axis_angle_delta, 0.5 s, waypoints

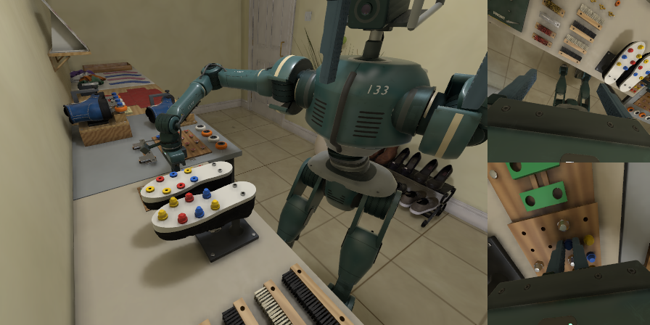R 367 -454 32, 0 1 -100, -26 -96 -1, 15. L 470 151 481, 0 0 -100, 0 -100 0, 110. Base. Camera 728 203 527, -63 -58 -52, -68 74 1

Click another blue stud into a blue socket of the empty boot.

right position: 0.6 2.1 9.9; gripper: 0.0
